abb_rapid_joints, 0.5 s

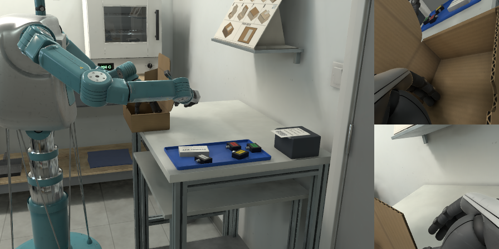R joints 58 47 -54 67 124 -57 -6, 557 -221 1044, -26 78 -57, 95 31 0, 22, tips 15 28 125, 21 65 125, 4 66 125. L joints 43 11 -59 102 23 -77 29, 443 -40 937, 0 0 -100, -80 59 -1, 65, tips 15 -6 124, 21 -87 125, 4 -86 125. Torso joints 383. Base. Camera 226 -1705 1442, 22 93 -30, 97 -23 1
T_ROB_R: MoveAbsJ [58.0,47.5,-53.8,66.9,124.0,-56.7,-6.3], vmax, fine, tool0;
T_ROB_R: g_MoveTo 22.3;
T_ROB_R: Set_thumb [14.9,28.0,124.8];
T_ROB_R: Set_index [20.8,65.0,125.3];
T_ROB_R: Set_middle [4.1,65.8,125.0];
T_ROB_L: MoveAbsJ [42.9,11.3,-59.3,101.7,22.6,-77.1,29.3], vmax, fine, tool0;
T_ROB_L: g_MoveTo 64.9;
T_ROB_L: Set_thumb [15.2,-6.5,124.2];
T_ROB_L: Set_index [21.0,-86.5,125.2];
T_ROB_L: Set_middle [4.1,-86.2,124.8];
Set_torso [382.9];
Set_base [0.0,0.0,0.0];

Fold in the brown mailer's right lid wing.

T_ROB_R: MoveAbsJ [52.8,52.2,-53.1,80.8,124.3,-47.6,-7.9], vmax, fine, tool0;
T_ROB_R: Set_thumb [14.7,27.3,124.7];
T_ROB_R: Set_index [20.7,65.1,125.6];
T_ROB_R: Set_middle [4.1,65.7,125.1];
T_ROB_L: MoveAbsJ [41.8,11.8,-59.8,100.8,22.0,-75.5,29.2], vmax, fine, tool0;
T_ROB_L: g_MoveTo 64.4;
T_ROB_L: Set_thumb [15.4,-7.7,124.2];
T_ROB_L: Set_index [21.0,-86.8,125.3];
T_ROB_L: Set_middle [3.9,-86.1,125.3];
